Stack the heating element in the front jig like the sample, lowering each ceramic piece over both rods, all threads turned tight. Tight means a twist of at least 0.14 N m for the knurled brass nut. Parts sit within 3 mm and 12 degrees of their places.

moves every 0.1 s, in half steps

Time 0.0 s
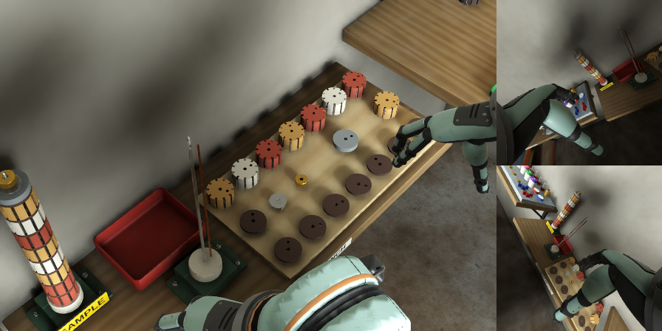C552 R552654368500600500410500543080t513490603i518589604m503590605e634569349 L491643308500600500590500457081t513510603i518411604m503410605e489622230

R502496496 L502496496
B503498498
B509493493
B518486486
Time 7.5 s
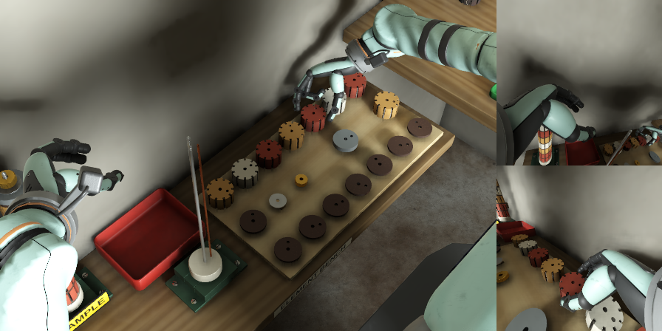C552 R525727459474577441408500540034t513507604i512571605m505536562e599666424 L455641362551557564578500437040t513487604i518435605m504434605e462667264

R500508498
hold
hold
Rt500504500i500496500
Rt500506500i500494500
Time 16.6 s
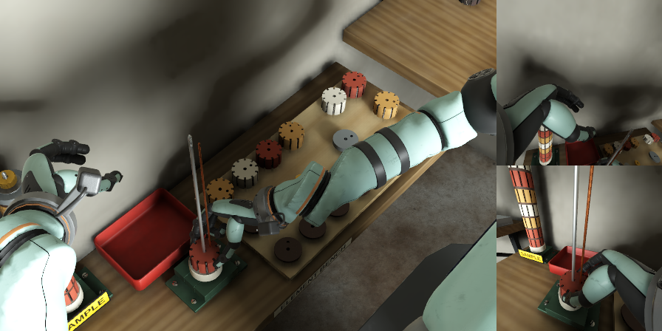C552 R479719380452575454430499571025t513513604i512564605m505538553e583673414 L455641361551557564578500437040t513487604i518435605m504434605e462667264

hold
hold
hold
R502498500t500509499i501491499
Rt500501500i500500501
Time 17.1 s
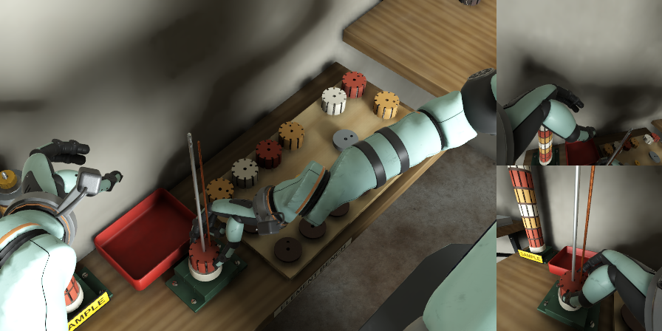C552 R479719381452575454430499571026t513513605i512564605m505538553e583673414 L455641361551557564578500437040t513487604i518435605m504434605e462667264

Rt500499500i500501500
R506494503t500499500i500501500
R518492516t500498500i500502499
R534490531t500498500i500502500
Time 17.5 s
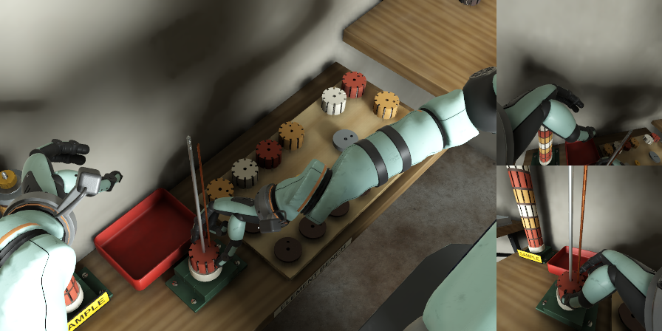C552 R480719381452575454430499571029t513510605i512567606m505538553e585673415 L455641361551557564578500437040t513487604i518435605m504434605e462667264

R557488542500504500500t500496500i500505500m500499503e553486529
R575488546500510500500t500497500m500500505e573488526
R590494540500518498500m500500505e588500509
R599500531500526498500m500500505e596510492
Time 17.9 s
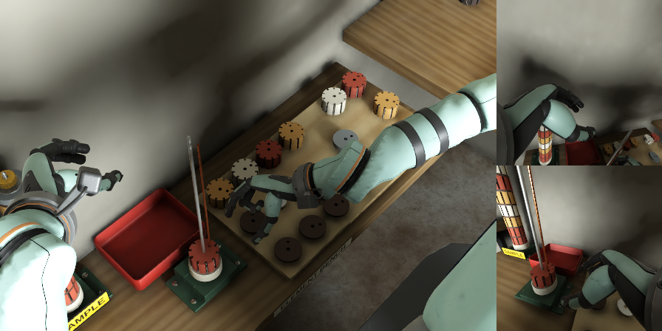C552 R496717392449576459436499577034t513507605i512571606m505537558e601671420 L455641362551557564578500437040t513487604i518435605m504434605e462667264

R601504527500528500500m500499504e599514481
R600506525500528500500e596510474
R598510525500530498500m500500502e590504471
R590510524500528498500e580498470
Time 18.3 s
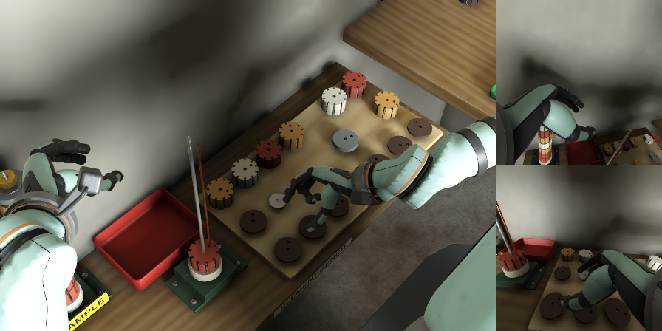C552 R518719398442576471454499589034t513507605i512571606m505536562e623673415 L455641361551557564578500437040t513487604i518435605m504434605e462667264

R568508517500520500500e559496477
R543506510500514500500t500501500e536496485
R520502505e515500492
Re504500497
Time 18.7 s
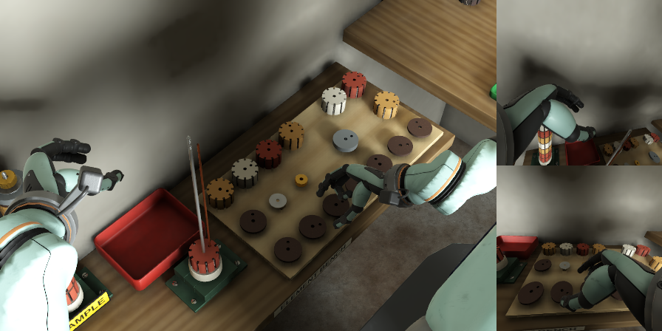C552 R528720401440576477464500593034t513507605i512571606m505537562e632672412 L455641362551557564578500437040t513487604i518435605m504434605e462667264

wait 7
R500498498
hold
hold
R487506492
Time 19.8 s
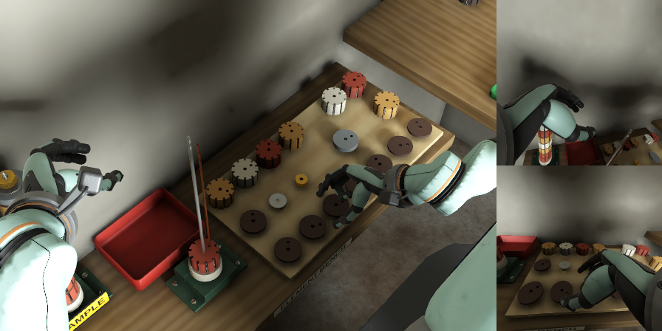C552 R528720401440576477464500593034t513508605i512571606m505537562e632672411 L455641362551557564578500437040t513487604i518435605m504434605e462667264

R475516489
R475528489
R479536489
R489530494
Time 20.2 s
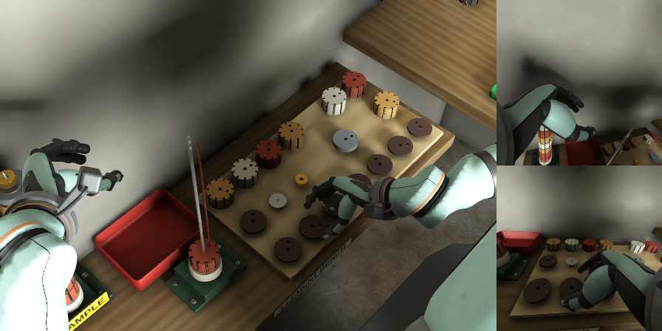C552 R522727399440576477464500593034t513508605i512571606m505537562e627677408 L455641362551557564578500437040t513487604i518435605m504434605e462667264

R498522498
hold
R502500498
R502498500
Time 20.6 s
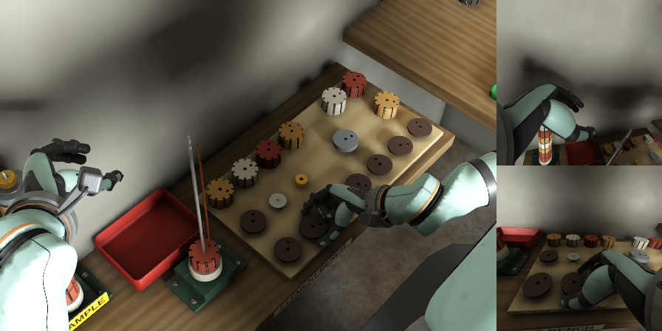C552 R522730399440576477464500593034t513508605i512571606m505537562e626678406 L455641361551557564578500437040t513487604i518435605m504434605e462666264

Re495496507
hold
hold
Rt500502500i501498500
Rt500508500i501493500
